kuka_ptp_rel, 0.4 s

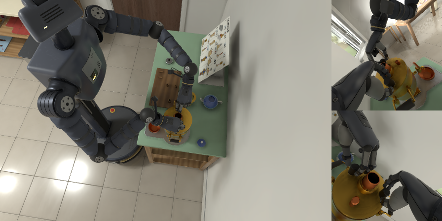R joints 20 21 -34 115 3 -77 34, 538 -109 254, 20 2 -98, 97 11 20, 28, tips 15 26 124, 25 69 126, 6 68 126, -10 43 56, -22 42 51. L joints 60 28 -70 79 103 -58 -59, 539 15 254, -1 -20 -98, 4 98 -20, 28, tips 15 -26 124, 24 -68 126, 7 -69 125, -10 -43 56, -22 -42 51. Torso joints 825. Base. Camera 542 -484 1313, -7 40 -92, 98 19 1

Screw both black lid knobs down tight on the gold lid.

R: PTP_REL {A1 6.14, A2 12.20, A3 -1.71, A4 -6.21, A5 35.72, A6 16.58, A7 -28.82}
R: GRIP(29.3)
R: SET_middle({middle_x 0.0, middle_y 1.7, middle_z 0.1})
R: SET_ring({ring_x 0.1, ring_y -1.3, ring_z 2.1})
L: PTP_REL {A1 -4.75, A2 5.79, A3 -0.97, A4 17.47, A5 -37.45, A6 13.19, A7 51.69}
L: GRIP(28.3)
SET_torso({t1 1.5})
